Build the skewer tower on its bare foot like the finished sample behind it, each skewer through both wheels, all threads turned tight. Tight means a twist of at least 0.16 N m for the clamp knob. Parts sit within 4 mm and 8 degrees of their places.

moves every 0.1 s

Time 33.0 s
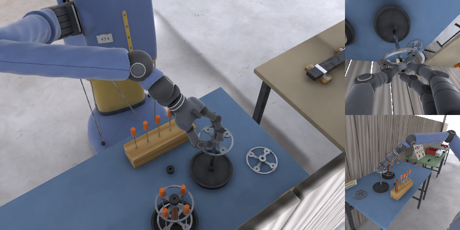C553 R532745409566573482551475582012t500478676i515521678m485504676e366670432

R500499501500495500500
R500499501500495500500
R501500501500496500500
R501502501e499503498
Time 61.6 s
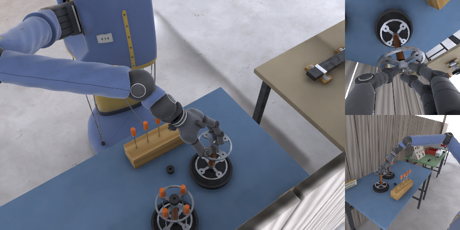C553 R533752408564576501528476593011t500480676i515523678m485504676e368676429

R501505502
R501504502
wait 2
Rt500504499i500493498
Rt500502500i500497499
Rt500499500i500501500m500501500
Rt500498500i500502500m500502500
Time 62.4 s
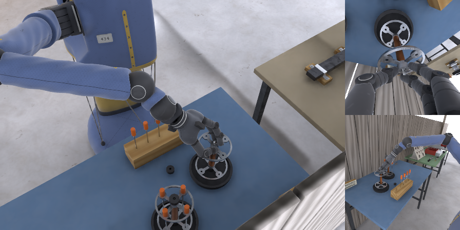C553 R532754408564576501527476593012t500479676i515523678m485504676e368677429

Rt500497500i500504500m500504500
Rt500496500i500504500m500505500
Rt500494500i500504500m500515502
Rt500496500i500500499m500516502
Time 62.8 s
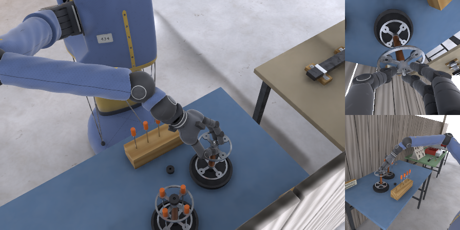C553 R533754409564577501527476593022t500474676i515527678m485511676e368677429

Rt500499500i500498500m500514502
hold
R500498501t500497500i500502500m500508500
R497489502t500494501i500505500m500508501
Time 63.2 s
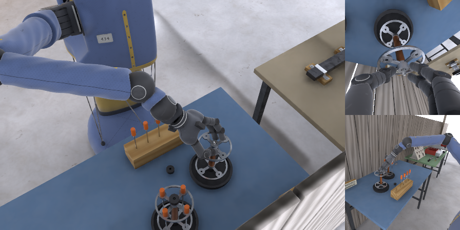C553 R533754409564576501527476593029t500473676i515526678m485524678e368677429

R493479503m500507500
R487474504500501502500t500497500
R481477504501502504500i500502500e490484510
R472487502502503508500e490481512
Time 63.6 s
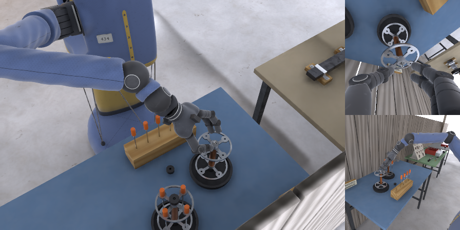C553 R527745409563578500530476593041t500467677i515531678m485531678e363672432

R462500501503504513500t500502500i500498500m500498500e492482512
R458511501503506516500t500503500m500498500e498483511
R459518501503507517500t500502500e504484510
R466526501503507518500t500502500i500498500m500499500e514487507
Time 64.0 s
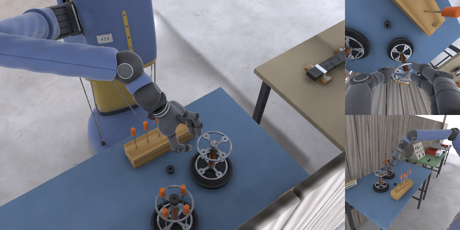C553 R509749409546589499541479589037t500470676i515529678m485530678e361664437

R473533501502507518500t500499500i500499500e525491504
R481542501502507518500t500499500e534496501
R485547501501507518500t500499500e541500500
R487550502501507518500e546504498
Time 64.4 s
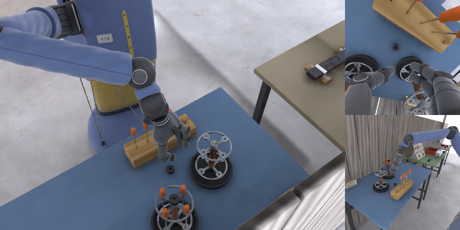C553 R499766409523597499554488583037t500469676i515529678m485530678e373662438

R488550502501507518500e548508497
R490545501501506515500e543512496
R493539501500505511500e534514496
R496530501500503507500
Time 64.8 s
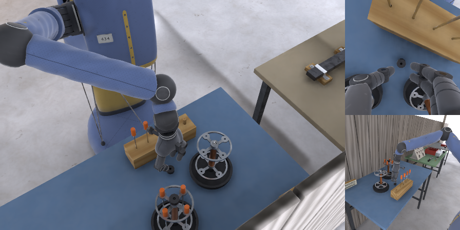C553 R494786409502600500563499578037t500469676i515529678m485530678e389666436

R499522501
R500512501
R500504502
hold
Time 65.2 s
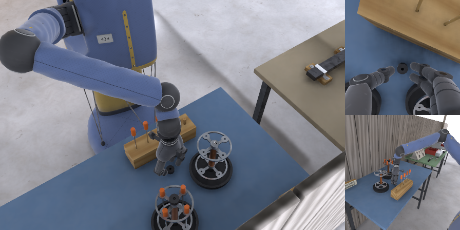C553 R494793409500600500564500577037t500469676i515529678m485530678e392669435

hold
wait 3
R500498501
hold
R500499501
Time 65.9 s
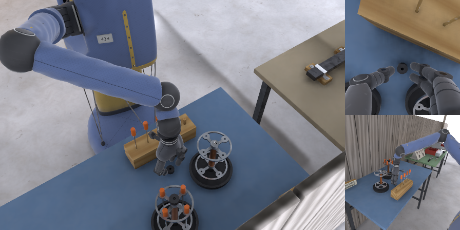C553 R494792409500600500564500577037t500469676i515529678m485530678e391669435

R500499501
hold
R500502501
R498509501
R497514501
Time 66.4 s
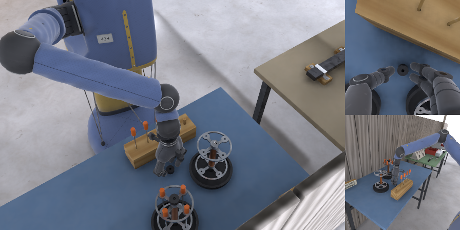C553 R493795409500600500564500577037t500469676i515529678m485530678e391670434

R498514501499500500500
R500511502
hold
Rt500503500i500497500m500498500
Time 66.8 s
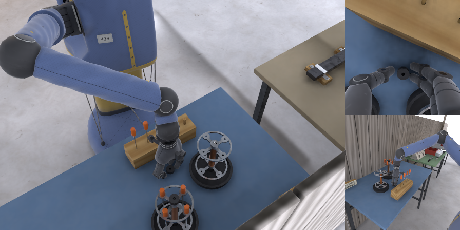C553 R493798409500600499564501577037t500469676i515528678m485529678e391672433

Rt500505500i500496500m500496500
hold
Rt500505500i500496500m500496500
Rt500505500i500496501m500496501
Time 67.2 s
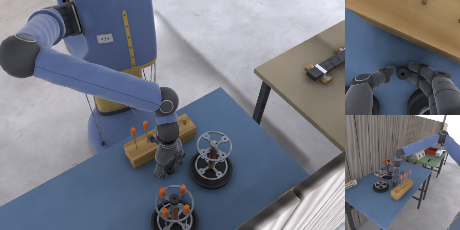C553 R492798409500600499564501577030t500472677i515524678m485525678e391672433

Rt500505500
Rt500505500i500496500m500496500
Rt500501500i500495500m500501500
Ri500495500
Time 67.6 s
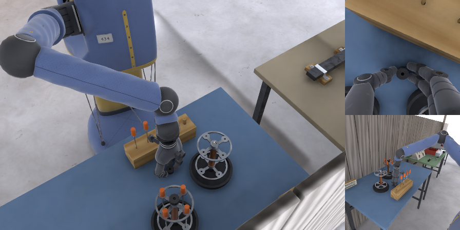C553 R493798409500600499564501577024t500475677i515519678m485524678e391672433

Ri500495500
Ri500495500
R500502501i500495500
Ri500495500
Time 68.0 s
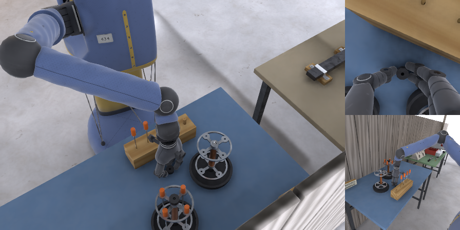C553 R493798409500600499564501577022t500475677i515516678m485524678e391672433

Rt500503499i500499499m500498499
Rt500506498i500497499m500496499
Rt500509497i500495498m500494498
R500501501
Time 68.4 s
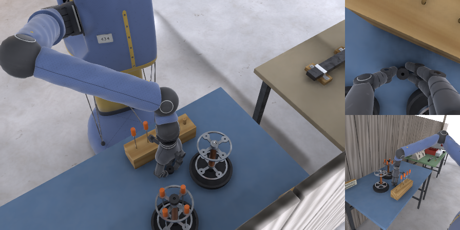C553 R493798409500600499564501577021t500476676i515516678m485523678e391672433

R500494501e502496502
R500485501
R501478501
R500479502t500504499i500496499m500497500
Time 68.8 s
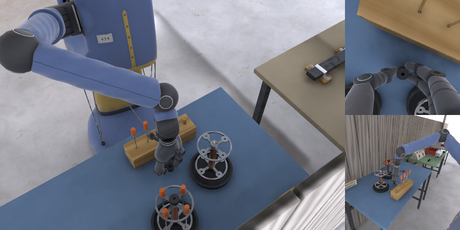C553 R492793409500600499564501577020t500477676i515516678m485523677e391669434

R500486501
R501494501m500496499
hold
hold
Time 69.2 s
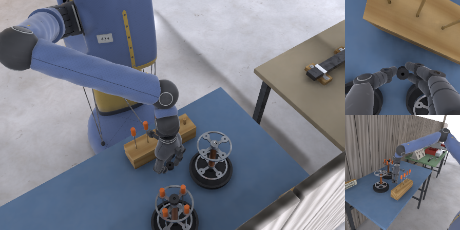C553 R493791409500600499564501577020t500476676i515516678m485523678e390667435

R502494501500496501500
R503488502500490500500
R505482502500486500500
R506479502500483500500e507486511
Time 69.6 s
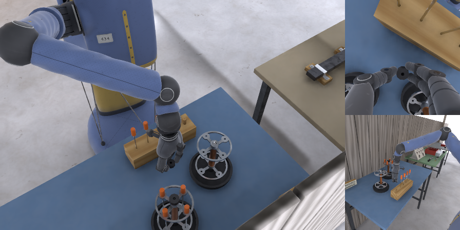C553 R494785409500600499551501586020t500476676i515516678m485523678e391664437

R508478501500481500500e509484513
R508478502500480500500t500506498m500496499
R507477501500480500500t500507498i500495498m500495499
R507477501499480500500
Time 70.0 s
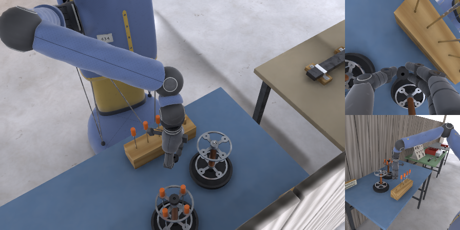C553 R497776409500600499523501597020t500477676i515516678m485523678e394657443

R507477501499481500500t500508498i500494498m500494498
R507477502500481500500
R507477502500480500500t500507498
R507477502500480500500e511485516
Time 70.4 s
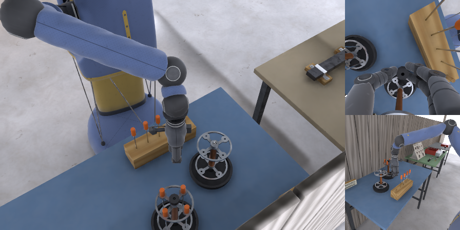C553 R500767409500600499494501600020t500477677i515515678m485523678e397651449

R508477502500480500500
R507477502500481500500
R508477501500481500500
R509479501500480500500
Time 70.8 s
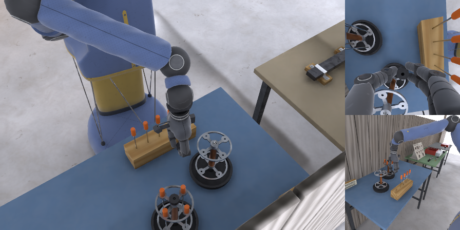C553 R502759409500600499469501595020t500477677i515515678m485523678e400644456

R511480501500480500500
R513482502500481500500
R515485502499481500500
R517486502499480500500e518501506
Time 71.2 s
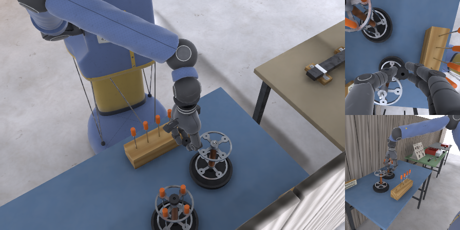C553 R508751409500600499440501580020t500477677i515515678m485523678e406640462

R520488503500480500500e521503504
R521489502500481500500
R521489502500481500500
R520488503500480500500
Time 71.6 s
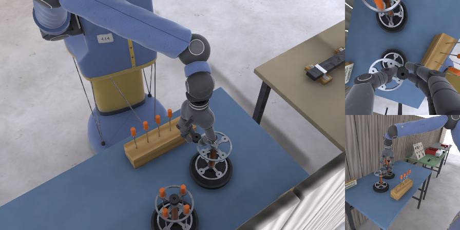C553 R516747410500600500422500562020t500477677i515515678m485523678e415639467

R520488502500480500500
R521488502499481500500e522504509
R520489502499481500500e521507505
R520490502500481499500
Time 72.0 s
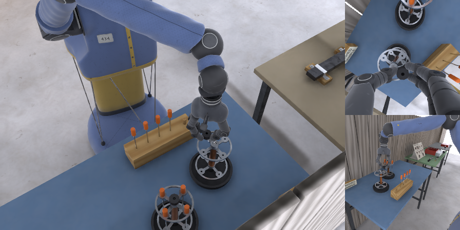C553 R524743410500600499407500536020t500477677i515515678m485523678e424639471

R518492501500482499500
R516496502500485500500e519507504
R510505502500491500500e512511494
R505513502t500506498i500495498m500495499e505512488
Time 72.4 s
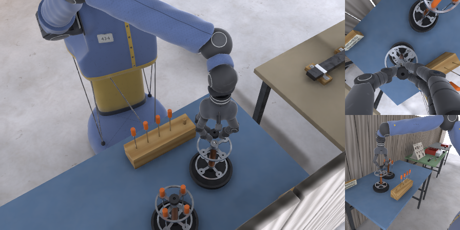C553 R531743410500600500401500515020t500477677i515515678m485523678e430641473

R500511501t500505499i500496499m500496499e501509491
R500503501499500500500e502505496
hold
Rt500505498
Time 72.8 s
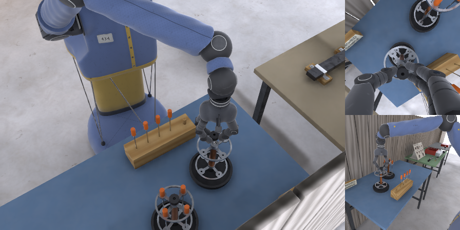C553 R531745410500600499401500515020t500477677i515516678m485523678e430642471

R500499502500500500500
hold
R500500501
R500501501
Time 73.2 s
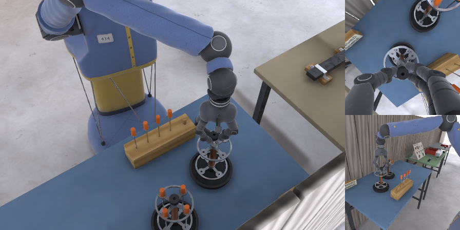C553 R531745410500600499401500515020t500477677i515516678m485523678e430643471

R500503501
R501503501
R501504501
R500504502
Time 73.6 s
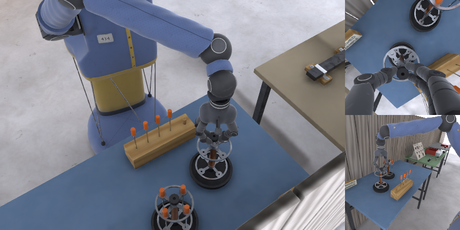C553 R531747410500600499401500515020t500477677i515516678m485523678e430643470

R500504502
R500499501
Rt500506498i500495498m500495498
hold
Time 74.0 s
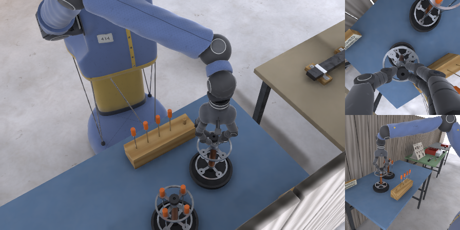C553 R531747410500600499401500515020t500477676i515516678m485523678e429643470

R501499502
hold
hold
R500496502t500505499i500496499m500496499
R500493502
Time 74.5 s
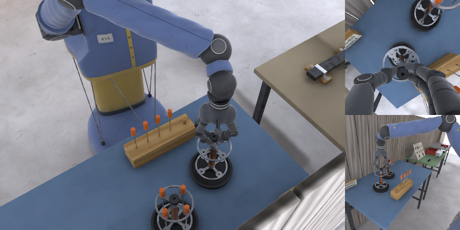C553 R531747410500600499401500515020t500477676i515515678m485523678e429643470

hold
R500497501
hold
hold
hold
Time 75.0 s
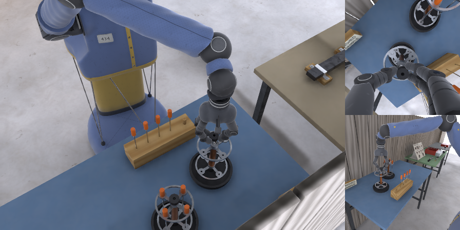C553 R531746410500600499401500515020t500476677i515515678m485523678e429643470

R501500501
R502502501
R502504501
R501504501
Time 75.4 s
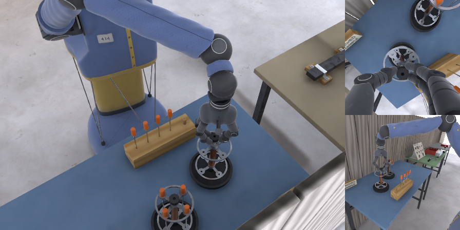C553 R531747410500600499401500515020t500476677i515515678m485523678e430644470

R500504501
R500499502
Rt500506498i500496498
hold
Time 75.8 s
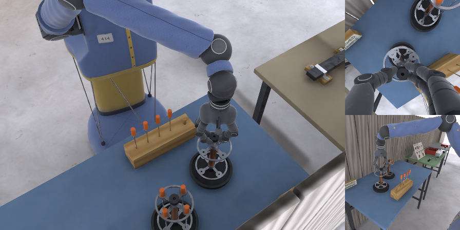C553 R531747410500600499401500515020t500477677i515515678m485523678e430644470

hold
Rm500495499
hold
R500498501t500505498m500496499
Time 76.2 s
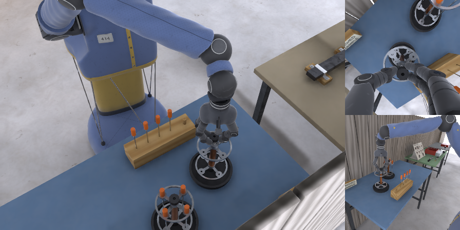C553 R531747410500600499401500515020t500477677i515515678m485523678e430644470

R500496501
R501493501
R501494502i500496499
hold
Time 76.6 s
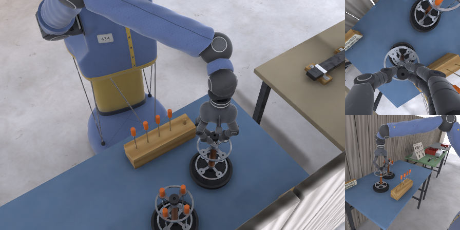C553 R531746410500600499401500515020t500477676i515516678m485523678e430643471

hold
hold
R500500501
R500502501499500500500
R500504501
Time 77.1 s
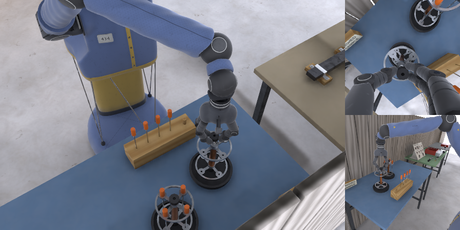C553 R531746410500600499401500515020t500477676i515516678m485523678e430643470

R501504501
R501504501
R500504502
R500498502i500495498m500495498
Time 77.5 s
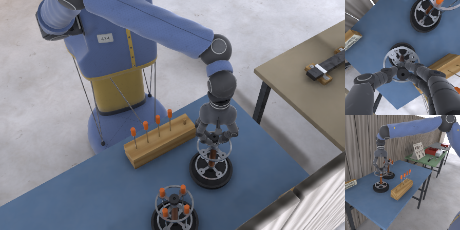C553 R531747410500600499401501515020t500477676i515515678m485523678e430644470

Rt500505499m500495499
R501499501
hold
hold
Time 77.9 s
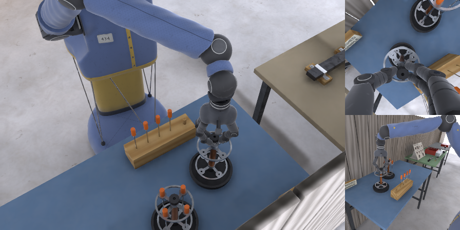C553 R531747409500600499401501515020t500477676i515515678m485523678e430644470

hold
R500496502i500497499m500496499
R500494502
hold
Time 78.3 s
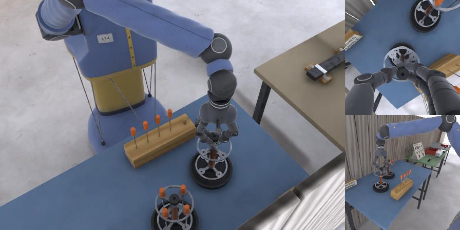C553 R531746410500600499401501515020t500477677i515515678m485523678e430643470

R501497501i500496499
hold
hold
hold
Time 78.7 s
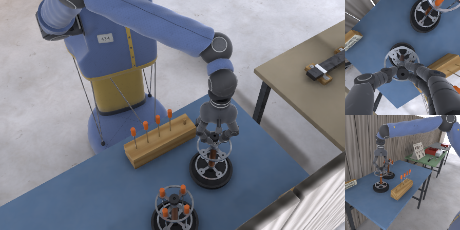C553 R531746409500600499401500515020t500477677i515515678m485523678e430643471

R500501502
R500503502
R500504502
R500504501
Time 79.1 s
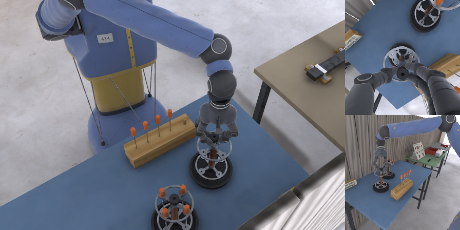C553 R531747410500600499401501515020t500477677i515515678m485523678e430643470

R500504501
R501499502t500506498i500495498m500495498
R501498502
hold
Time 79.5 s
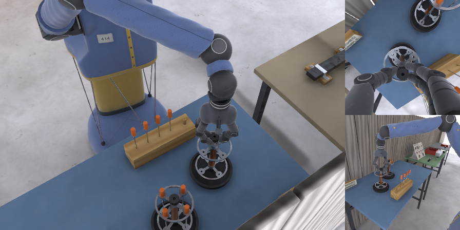C553 R531747410500600499401501515020t500477676i515515678m485523678e430644470

hold
hold
hold
R500496501t500505499i500497499
R500494501
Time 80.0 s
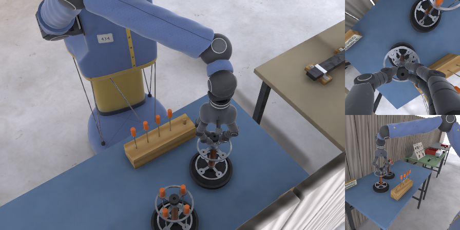C553 R531746410500600499401501515020t500476677i515515678m485523678e430643470

R500494502m500496499
hold
hold
R501499501
hold
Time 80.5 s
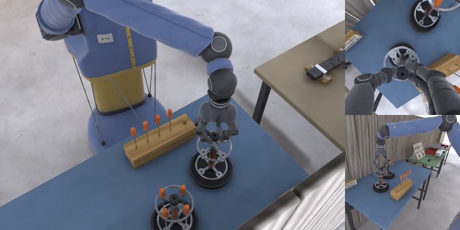C553 R531746410500600499401501515020t500477677i515515678m485523678e430643471

R501500499500500499500
R502500498
R502501497501500500500
R502501498
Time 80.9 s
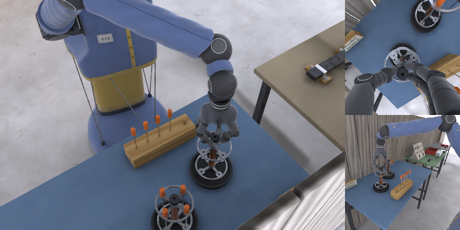C553 R532746409501600499401501515020t500477677i515515678m485523678e430644470

R502502500
R501503501
R500504502
R500505501
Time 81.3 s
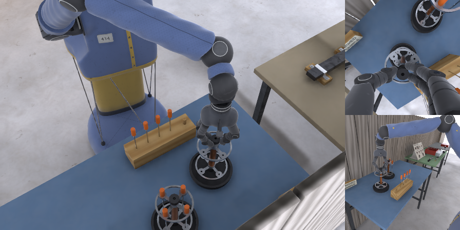C553 R532748408501600500401501515020t500477677i515515678m485523678e431645469

R501505501
R501504501
hold
R500498501t500505498i500495498m500494499
hold
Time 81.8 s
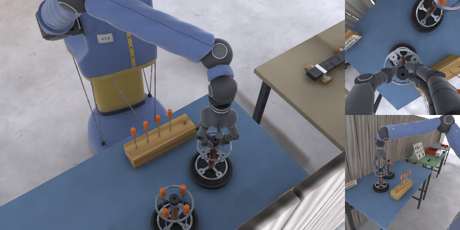C553 R532749408501600500401501515020t500477677i515515678m485523678e431645468

hold
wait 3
R500499502500521500500t500507497m500494498
R499499502500542500500i500495498
R499499502500550500500
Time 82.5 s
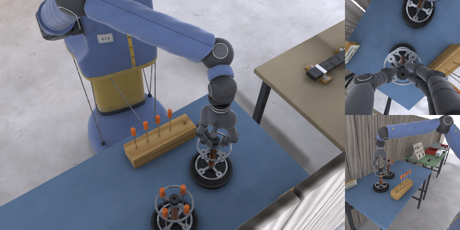C553 R532749408501600500410501543020t500477676i515515678m485523678e429648465

R499499503500551500500t500507498
R499499503500551500500
R499499503501551501500
R500499503501551501500
